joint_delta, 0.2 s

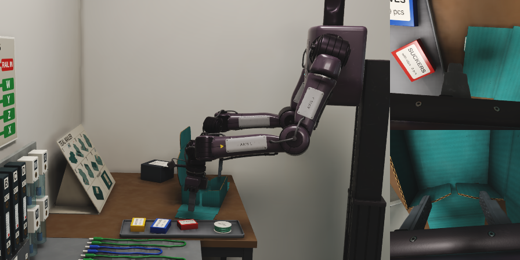R joints 18 4 -7 72 -61 -84 -24, 502 -151 80, 3 -1 -100, 100 0 3, 72. L joints 15 14 -7 71 -57 -72 60, 505 233 51, 8 0 -100, 0 -100 0, 0. Torso joints 938. Base. Camera 204 1823 589, 18 -97 -16, -98 -19 3

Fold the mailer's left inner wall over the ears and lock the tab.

R500512480486516525499501 L526496487444516504484500 T499 B500500500
